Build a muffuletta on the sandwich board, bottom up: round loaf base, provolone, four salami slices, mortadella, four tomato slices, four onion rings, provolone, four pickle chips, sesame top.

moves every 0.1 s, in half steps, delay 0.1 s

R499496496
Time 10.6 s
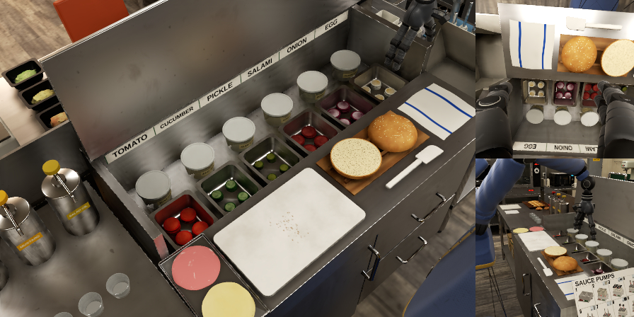C550 R615746556499600500422499437152t500408677i515590678m485590678e716638511

Rt500498499i500503499m500503499
R501498497t500490494i500510495m500510495
Rt500480487i500520488m500520488
Rt500477483i500523484m500523484
Rt500481486i500519487m500519487
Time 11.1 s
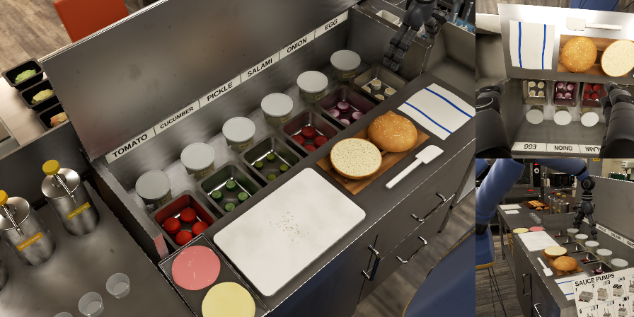C550 R616746556499600500422499437152t500394668i515604671m485604671e716638511

Rt500490491
Rt500497496
hold
hold
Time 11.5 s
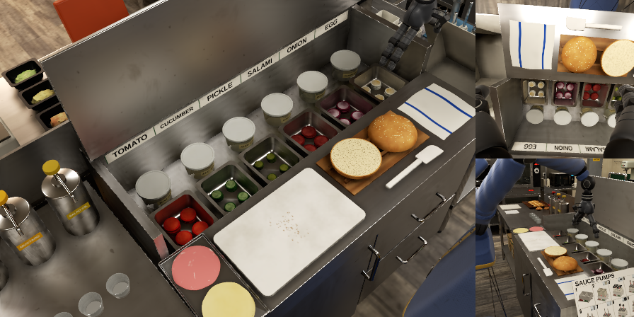C550 R616746556499600500422499437152t500381656i515619661m485619661e716638512

R499494496
R499484496e501492504
R498472497e501478504
R498460497e501466504
R499452496e501462502
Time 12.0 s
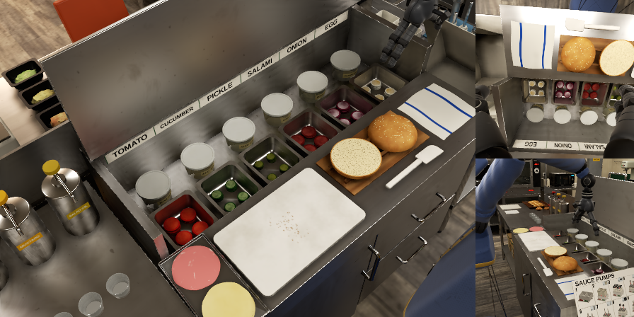C550 R615742556499600500422499437152t500381656i515619661m485619661e716635511

R501444497e502458499
R501448497e501460502
R501452497e499462503
R499458498e501464504
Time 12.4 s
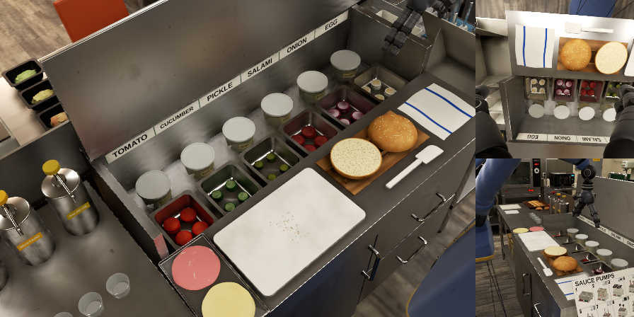C550 R616731555499600500422499437152t500381656i515619661m485619661e716626511

R498458497e501464504
R499456496e501464504
R499458496e501464504
R499456496e501462504
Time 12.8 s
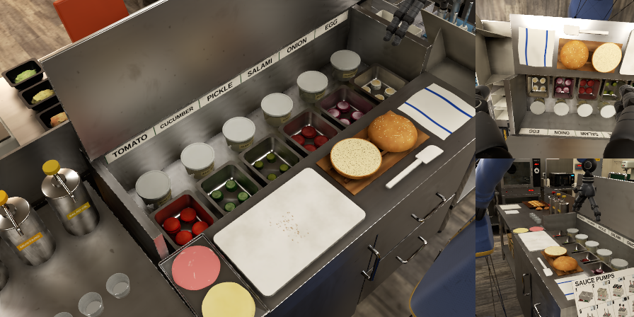C550 R615722556499600500422499437152t500381656i515619661m485619661e716617511

R499454496e501462504
R501454497e502462503
R501456497e501464504
R499456496e501464504
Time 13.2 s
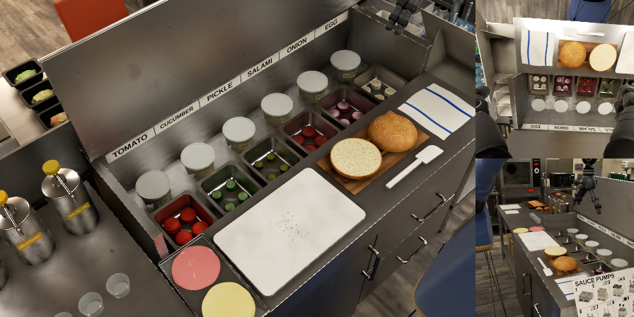C550 R616713556499600500422499437152t500381656i515619661m485619661e716607511

R499456496e501464504
R499460496e501464504
R499468496e501468509
R499478496e501480509
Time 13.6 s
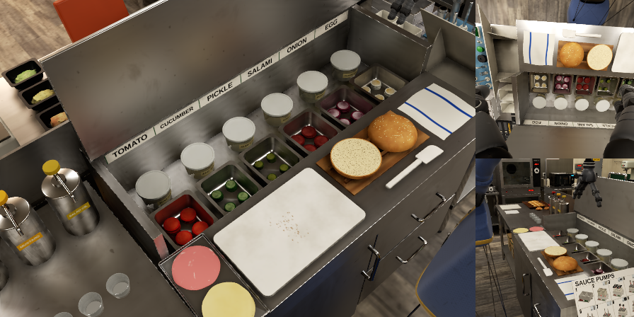C550 R616705556499600500422499437152t500381656i515619661m485619661e716598511

hold
hold
hold
hold
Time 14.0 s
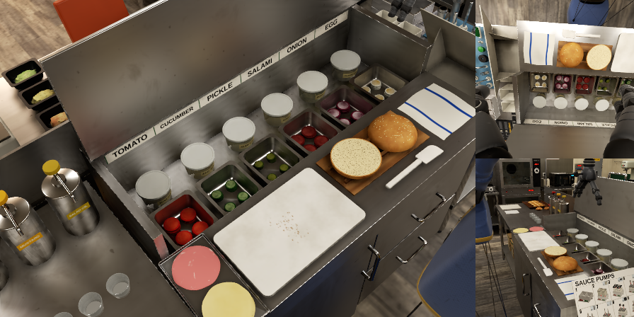C550 R616703556499600500422499437152t500381656i515619661m485619661e716595512

R499496496
B500499501
B498495504
B496488509
B494481515
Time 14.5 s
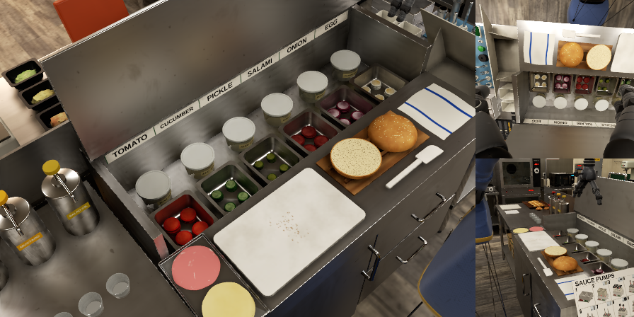C550 R615703556499600500423499436152t500381656i515619661m485619661e716595512

B492474521
B491468525
B490464529
B488460532
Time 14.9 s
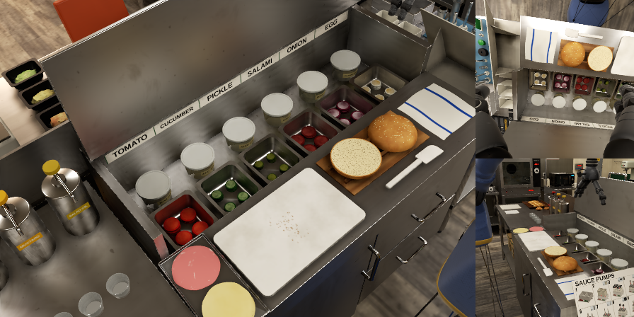C550 R615703559499600500427499431152t500381656i515619661m485619661e718596521

B487457534
B487455535
B487455535
B488457534
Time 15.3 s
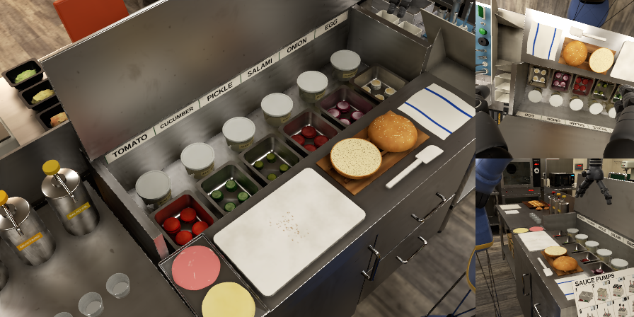C550 R612703564499600500435499424152t500381656i515619661m485619661e718595536

B488460532
B489463529
B491468526
B493475520
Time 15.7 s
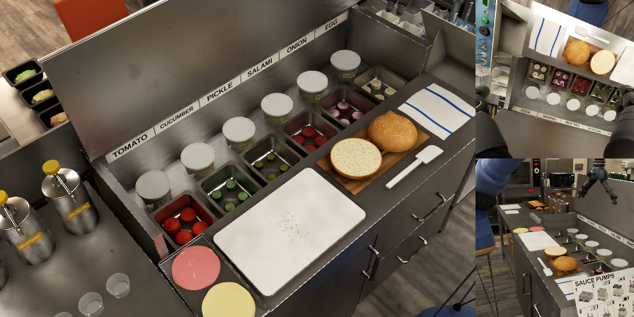C550 R609703568499600499442499418152t500381656i515619661m485619661e718595551

B494481515
B496488509
hold
hold
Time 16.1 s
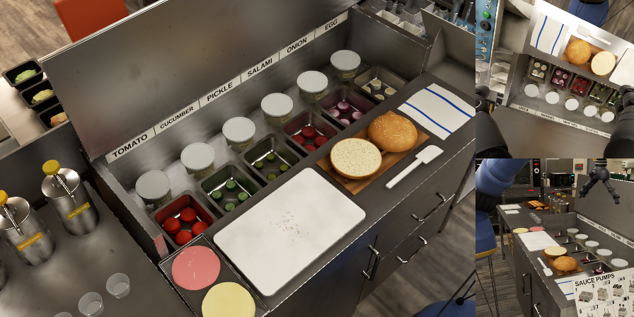C550 R608703570499600499445499416152t500381656i515619661m485619661e717595558

hold
hold
hold
hold
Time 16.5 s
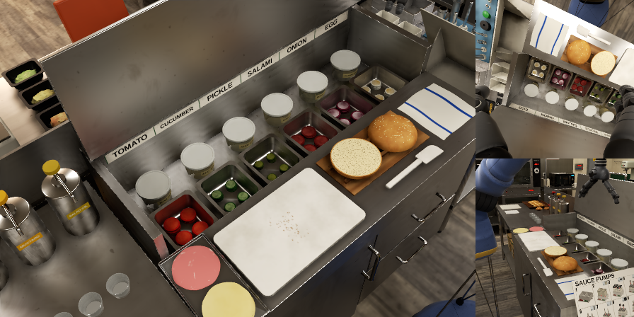C550 R608703569499600499445499416152t500381656i515619661m485619661e717595558

hold
R499496496
hold
hold
